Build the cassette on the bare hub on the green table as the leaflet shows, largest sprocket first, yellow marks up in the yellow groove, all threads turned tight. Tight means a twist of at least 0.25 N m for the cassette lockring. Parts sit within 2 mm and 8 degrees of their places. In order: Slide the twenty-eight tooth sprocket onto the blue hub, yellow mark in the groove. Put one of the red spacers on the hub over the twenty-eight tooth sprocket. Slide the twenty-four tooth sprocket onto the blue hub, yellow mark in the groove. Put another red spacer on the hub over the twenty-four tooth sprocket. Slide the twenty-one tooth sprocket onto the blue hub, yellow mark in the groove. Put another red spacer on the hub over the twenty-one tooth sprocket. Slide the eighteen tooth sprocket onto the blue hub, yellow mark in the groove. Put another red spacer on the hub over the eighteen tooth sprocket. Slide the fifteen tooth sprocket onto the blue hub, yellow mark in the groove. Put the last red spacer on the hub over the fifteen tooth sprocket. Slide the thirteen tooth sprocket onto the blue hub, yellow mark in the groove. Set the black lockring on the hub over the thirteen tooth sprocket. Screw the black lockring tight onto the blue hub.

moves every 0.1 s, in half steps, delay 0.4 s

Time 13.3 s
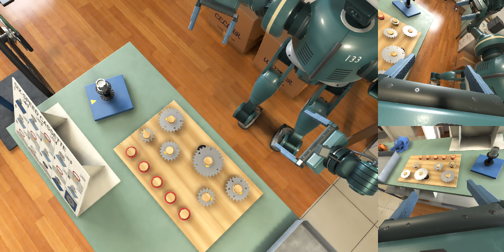C572 R517699392463557426411502547110e526727476 L570688310452552571567470568110e654707279

hold
R500496500 L500496500
R500484500e500484500 L500484500e500484500
R500468500e500468500 L500468500e500468500
R500454500e498454500 L500454500e498456500
R500448500e494448499 L500448500e498452502
R500452500e496452499 L500452500e498454500
R500460500e500460500 L500460500e500460500
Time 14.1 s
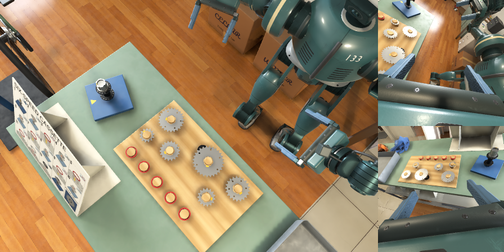C572 R516696392463557426412502547110e526726475 L569685310452552571567470568110e654706279

R500464500e502464500 L500464500e500462500
R500460500e500460500 L500462500e500460500
R500460500e500460500 L500460500e500460500
R500460500e500460500 L500460500e500460500
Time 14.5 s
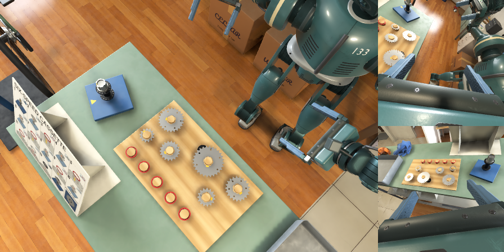C572 R517686392463557427412502547110e525715475 L570675310452552571567470568110e653696279

R500464500e502464500 L500462500e500462500
R500470500e506470501 L500470500e502468498
R500484500e508486502 Le504480499
hold
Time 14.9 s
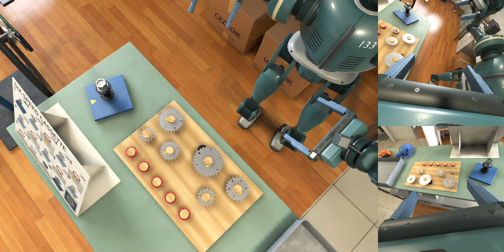C572 R516677392463557426412502547110e525707475 L570667310452552571567470568110e653687279

L500500500
hold
hold
hold
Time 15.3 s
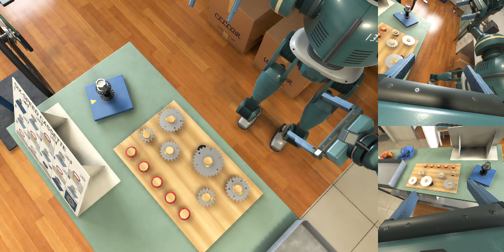C572 R517672392463557426411502546110e526701476 L570662310452552571567470568110e654681279

B506498500
B519495500
B534491500
L493504494 B547487500
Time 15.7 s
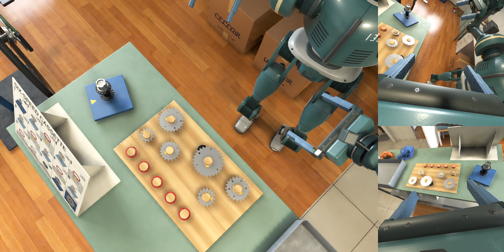C572 R517672392463557426411502546110e526701476 L570662310452552571567470568110e654681279

B554485500
B555485500
B551486500
B542489499
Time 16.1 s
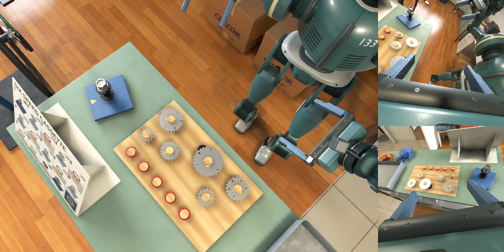C572 R506672384463556426412502547110e516701468 L559662303452552571567470568110e643681272

B529492499
B513496500
hold
hold
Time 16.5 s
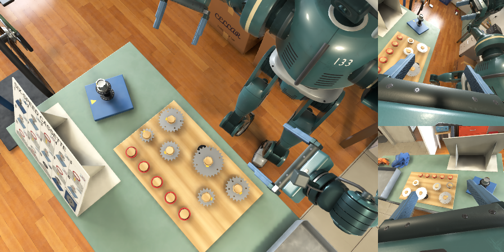C572 R489673371463557427412502547110e501701457 L542662290452552571567470568110e629681261

hold
hold
hold
hold
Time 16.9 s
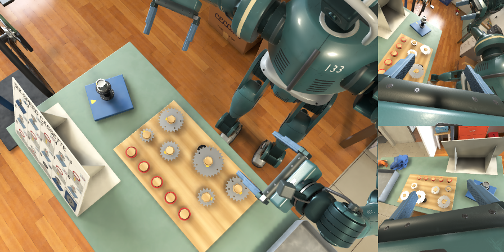C572 R485672369463557426412502547110e495701452 L538662287452552571567470568110e622681256

R500488500
R500476500
hold
R502494500
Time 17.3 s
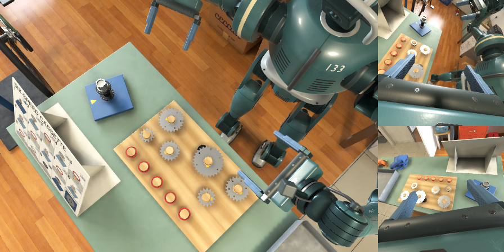C572 R485672369463557426412502547110e495701452 L538662287452552571567470568110e623681256

R500498500
hold
hold
R499500496
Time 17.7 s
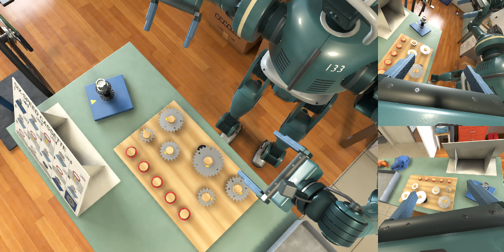C572 R485669369463557427412502547110e494698452 L538662287452552571567470568110e622681256

R499496487500498500500
R497492475498496498500
R496490462498496498500
R496488452498496498500e478462487
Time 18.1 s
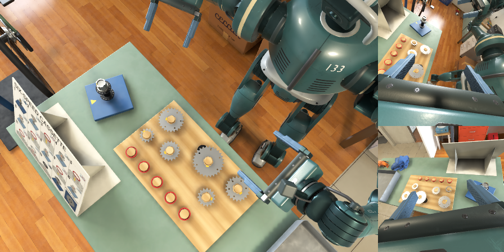C572 R485669368463557427412502547110e493698452 L538662287452552571567470568110e622681256

R494488443498496498500e477452485
R489488436498498498500e477444485
R488492432499500496500e480436488
R484496431501502496500
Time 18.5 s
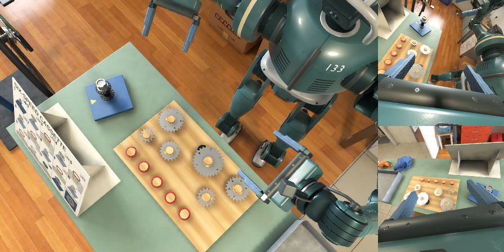C572 R485667362465557425410504544110e492693452 L538662287452552571567470568110e622681256

R476502433502504498500
R468506440502508500500e497420487
R462510451502510500500e504422489
R455510464502514502500e512424492
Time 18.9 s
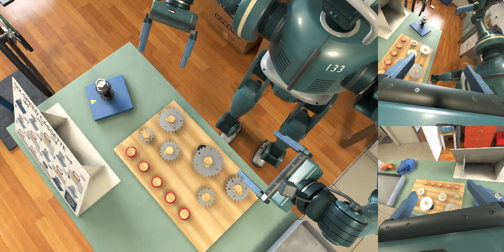C572 R482665347468558425410506543110e486676447 L538662287452552571567470568110e622681256

R449514473501516504500e516428493
R444510484501516506500e520434494
R444508494501514506500e521442496
R448506503501514506500e523450497
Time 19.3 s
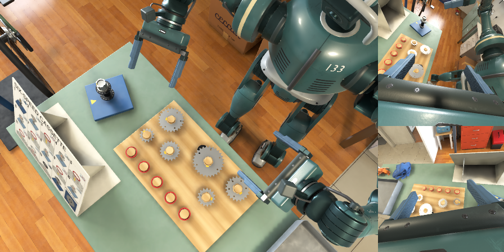C572 R476667337464559428413506548110e486663445 L538662287452552571567470568110e622681256

R456504507501514506500e521458498
R463502508501510504500e517468498
R474500507500506502500e512478501
R487498505500504502500
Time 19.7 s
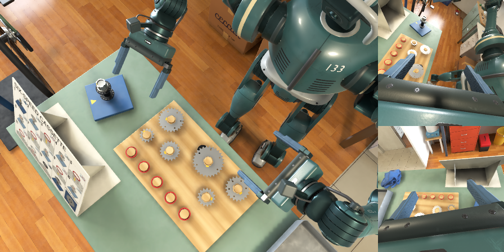C572 R465669333454559433418502558110e490649444 L538662287452552571567470568110e622681256

hold
R500500500
hold
hold
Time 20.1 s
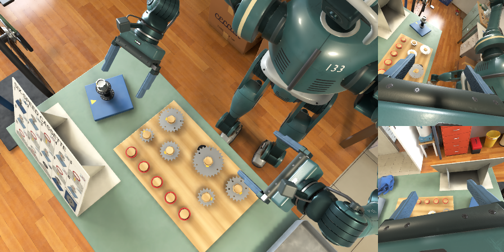C572 R458669335449558436422501563110e494642444 L538662287452552571567470568110e622681256

R492516510502498498500
R481534520505494497500
R470554534508492493500
R462568543510490492500
R457578548512486490500e496568528
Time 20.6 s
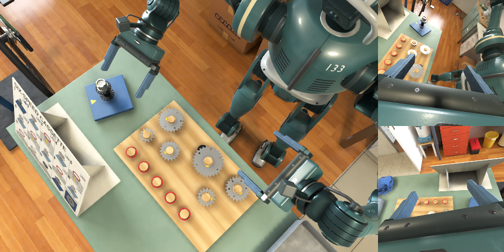C572 R457669335448557437423500564110e494641444 L538662287452552571567470568110e623681256

R456584550514486491500e511530525
R456584552514486491500e516504520
R456584552514486493500
R459576548514488493500
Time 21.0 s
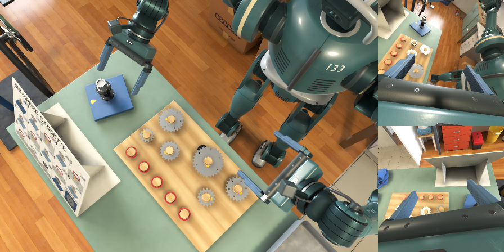C572 R452679341454562437419500559110e491654448 L538662287452552571567470568110e623681256

R464566541511490494500
R475550531509492496500
R483534523507494497500
R491516512
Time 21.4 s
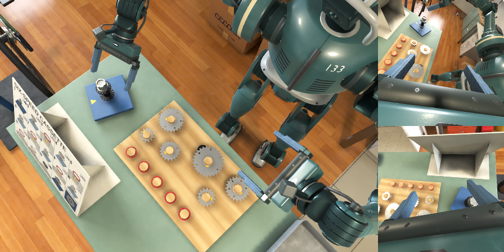C572 R443697350466571438413500549110e493658452 L538662287452552571567470568110e622681256

R497506503
hold
hold
R521508488504496499500
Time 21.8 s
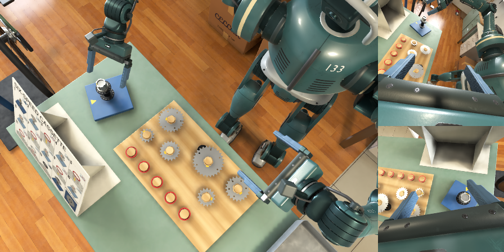C572 R437708357472576441410500543110e492660452 L538662287452552571567470568110e622681256

R547516473507490497500
R568524459505486497500
R580532452502484498500
R589538448498484500500
R591540446496482501500
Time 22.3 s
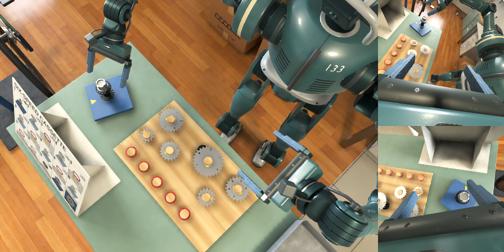C572 R439710356474578442409500541110e492661452 L538662287452552571567470568110e622681256

R592542444496482501500
R592542444496482499500
R593544447502482498500
R595546449509482496500
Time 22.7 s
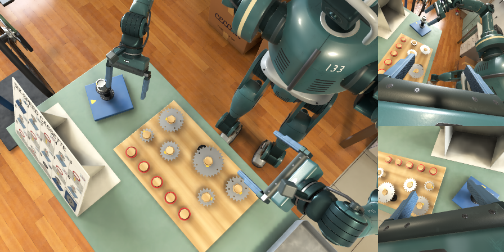C572 R457717346481578440405500530110e489665450 L538662287452552571567470568110e622681256

R593546450518482494500e471634424
R590544452528482494500e473626396
R583540457534484495500
R576536463536486495500
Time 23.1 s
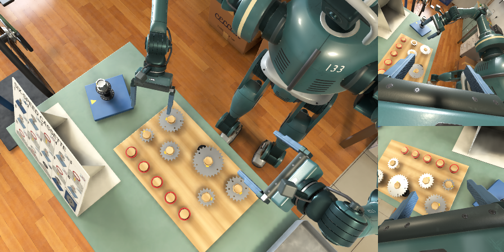C572 R477726335489578438401500517110e483684443 L538662287452552571567470568110e622681256

R571534466537486498500
R566534467537486498500
R564538469537486498500
R562542470537486500500e512514390
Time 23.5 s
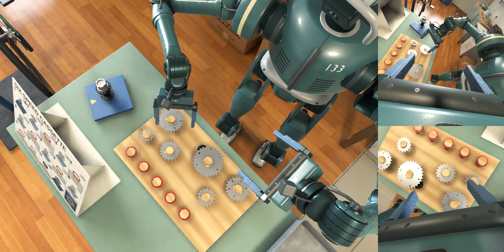C572 R493733327497587452400500506110e480703426 L538662287452552571567470568110e622681256

R560548470533486501500e509496402
R551552472528488502500e508486416
R535550481520490502500e510494443
R519540490512492501500
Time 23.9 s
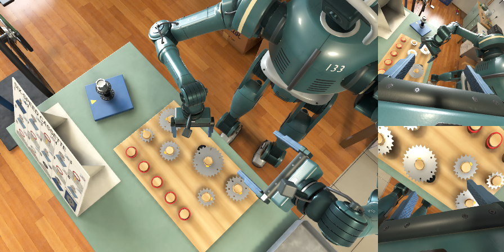C572 R508740320501597477400500496110e480713400 L538662287452552571567470568110e622681256

R507522497
R502508500
R500500500500500500500
R500500500
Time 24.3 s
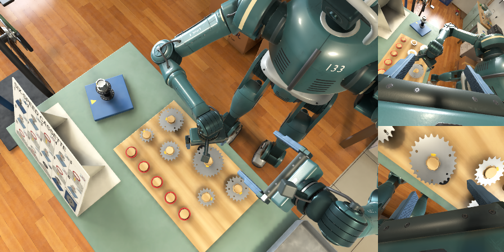C572 R518751314500600498401500486110e483712382 L538662287452552571567470568110e622681256

hold
R501510494500496500500
R503518488500494500500
R502530490
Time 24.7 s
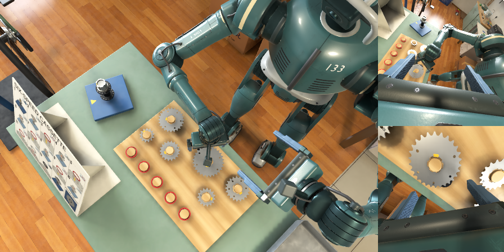C572 R519754314500600500401500485110e484713380 L538662287452552571567470568110e622681256

R500536498
R500532502
R500522500
R501516496
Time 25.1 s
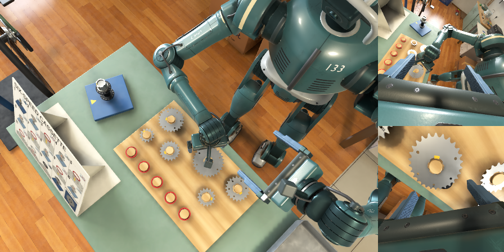C572 R519756313500600501402500482110e484713379 L538662287452552571567470568110e622681256

R502510492
R501504488
R501502486
R503502488
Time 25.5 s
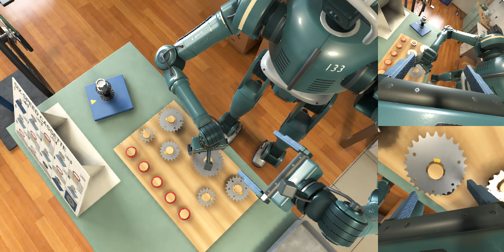C572 R519762312500600501402500482110e485715380 L538662287452552571567470568110e622681256

R502500490
R501500494
R501500496
hold
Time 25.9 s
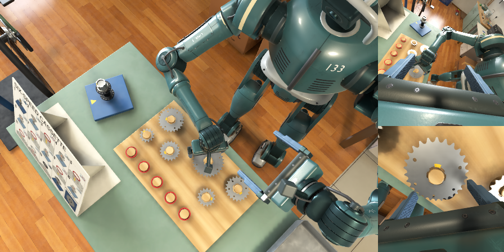C572 R520763310500600500402500482110e486716378 L538662287452552571567470568110e623681256

hold
R500500500500500500487
hold
hold
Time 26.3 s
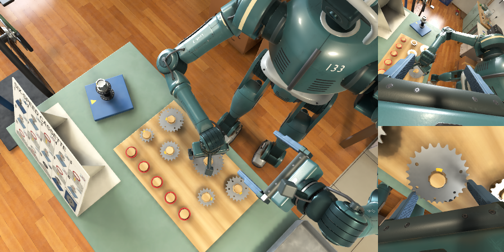C572 R520763309500600500402500482110e487716377 L538662287452552571567470568110e622681256

hold
hold
hold
R500480500
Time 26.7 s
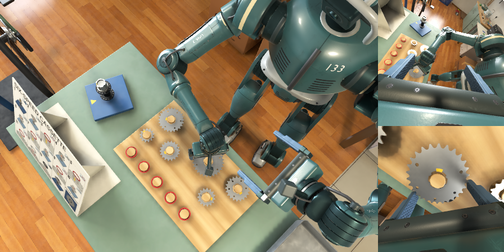C572 R520763309500600500402500482108e487716377 L538662287452552571567470568110e622681256

R498456500500502500500
R491434504498510500500
R478422516498516500500e471454510
R456424531500522500500e456434531
R437434544500524500500e456434552
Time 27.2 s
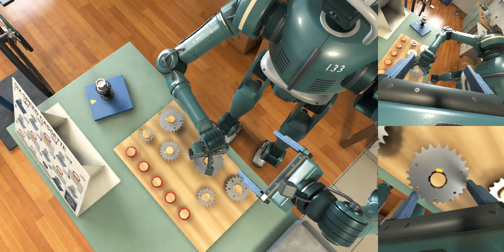C572 R520761309500600501402500482108e487716377 L538662287452552571567470568110e622681256

R427446554500524500500e464450570
R422454559500524500500
R417464562500524500500
R415470561500526500500
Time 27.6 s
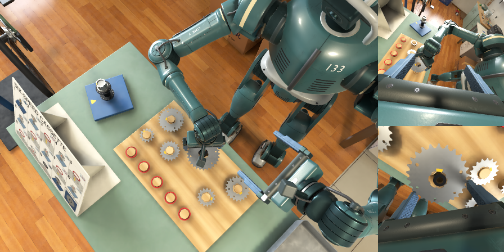C572 R513746313500600500400500495108e481706379 L538662287452552571567470568110e622681256

R415472561500526500500
R415476561502524500500
R415480563502524500500
R413482563500524502500
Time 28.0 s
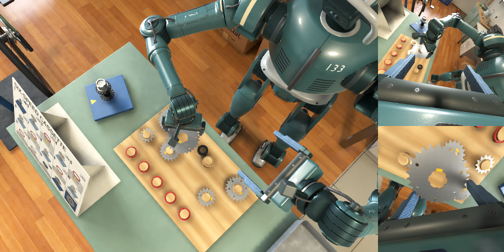C572 R496737326500600499401500513108e475698395 L538662287452552571567470568110e623681256

R413484563500524502500
R413486563500524500500
R413488563500524500500
R413490563500526502500
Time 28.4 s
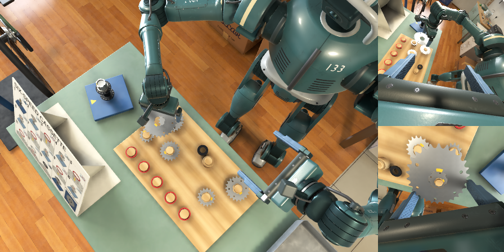C572 R478733338500600500405500531108e474692411 L538662287452552571567470568110e623681256

R413492563502526502500
R413494563502524502500
R413498563500524502500
R413502561500524502500
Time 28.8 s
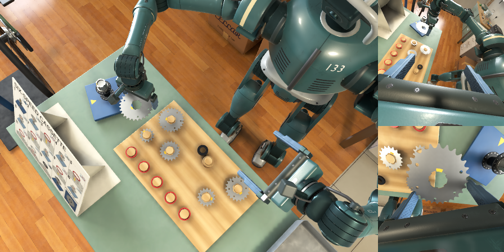C572 R459730351501600500412501547108e475687423 L538662287452552571567470568110e623681256

R423506555502522502500
R435510545502518502500
R454516531500512502500
R473518519500508500500
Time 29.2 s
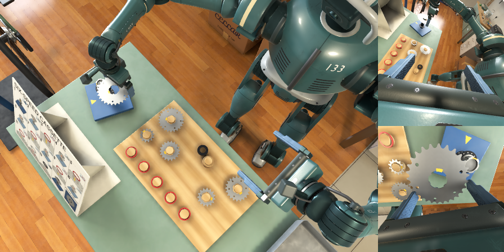C572 R440729364500600500422501563108e477685429 L538662287452552571567470568110e623681256

R490512508
hold
hold
hold
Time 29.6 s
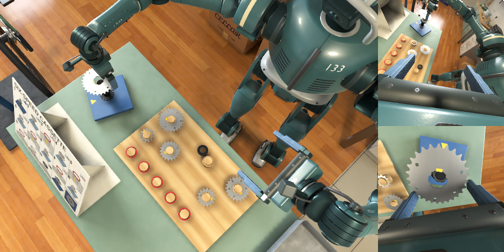C572 R427732372500600500430500572108e477685429 L538662287452552571567470568110e623681256

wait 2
R502508500
R502516500
R502518500
R502514500
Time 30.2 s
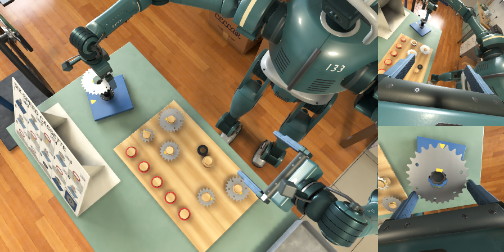C572 R426733372500600500431500572108e477685429 L538662287452552571567470568110e623681256

R502508500
R500502500
hold
hold
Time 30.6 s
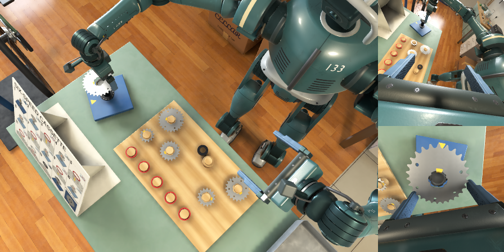C572 R427737372500600500431500572108e477686429 L538662287452552571567470568110e623681256

hold
R502502500
R504504501
R502504500
R500502498
R500502498
hold
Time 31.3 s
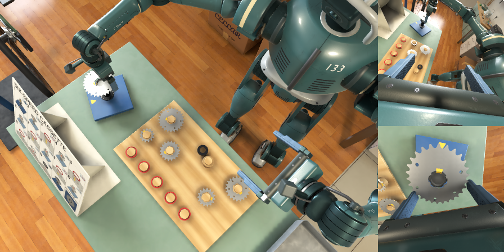C572 R427738372500600500431500572108e477686429 L538662287452552571567470568110e623681256

R502500500
R502500502
R500500502
hold
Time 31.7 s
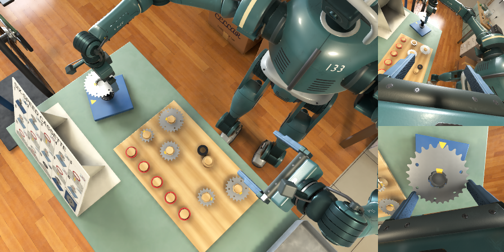C572 R427738372500600500431500572108e477686429 L538662287452552571567470568110e623681256

R498500500
R498500500
hold
R500500498
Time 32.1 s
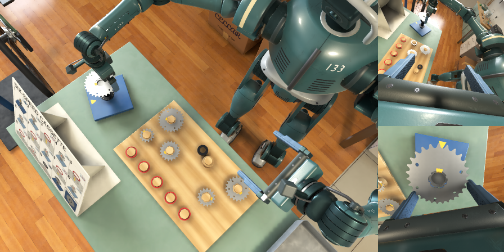C572 R427739372500600500431500572108e477686430 L538662287452552571567470568110e623681256

hold
R502500498
hold
R502502502
hold
R500502502
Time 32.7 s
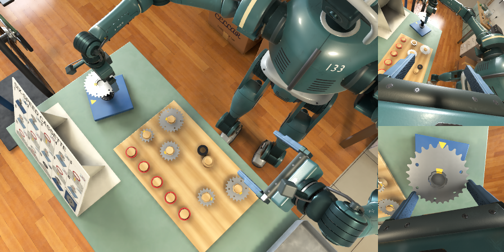C572 R427739372500600500431500572108e477686429 L538662287452552571567470568110e623681256

hold
hold
hold
R500500500
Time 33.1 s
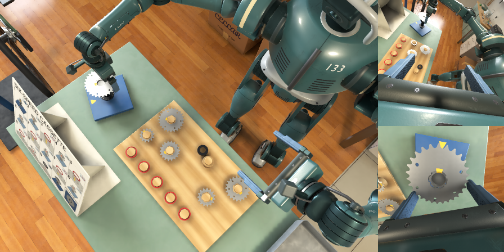C572 R427739372500600500431500572108e477686430 L538662287452552571567470568110e623681256

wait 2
R500506500
R500512500
R500516500
R500518500500500502500
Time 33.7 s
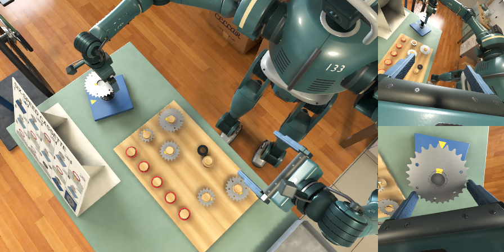C572 R427739372500600500431500572108e477686430 L538662287452552571567470568110e623681256

R500518500
R500516500
R500510500
R500506500500498500510
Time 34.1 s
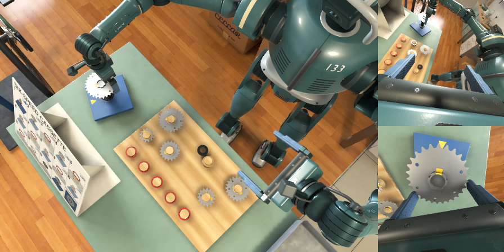C572 R427742372501600500431500572108e477687430 L538662287452552571567470568110e623681256

hold
hold
R505500505
R510500508
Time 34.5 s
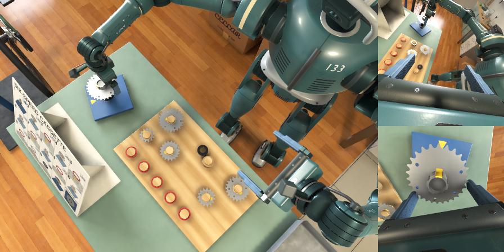C572 R427745372500600500431500572109e477688430 L538662287452552571567470568110e623681256

R512500511
R510500510
R507500508
hold
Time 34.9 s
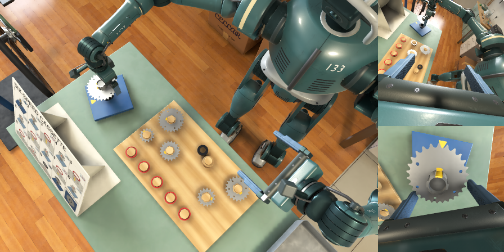C572 R428746373500600500430500572110e478688430 L538662287452552571567470568110e623681256

hold
hold
R500478498
R501454496
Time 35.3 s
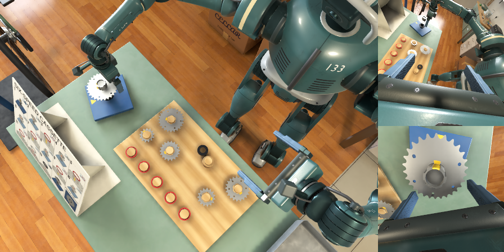C572 R430746375500600500430500572110e479686433 L538662287452552571567470568110e623681256

R503438488492498507500
R505438475486496515460
R509454459481496522460
R512476443476494526460
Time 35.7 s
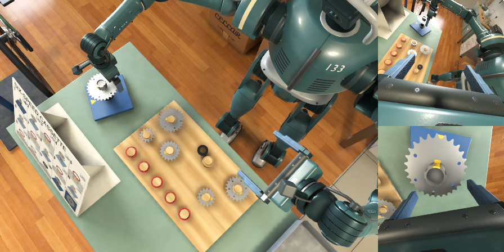C572 R430743375500600500430500572110e479686433 L538662287452552571567470568110e623681256

R513492439474494525466
R513498441474496525500
R512502443474496525500
R513504441474494525500
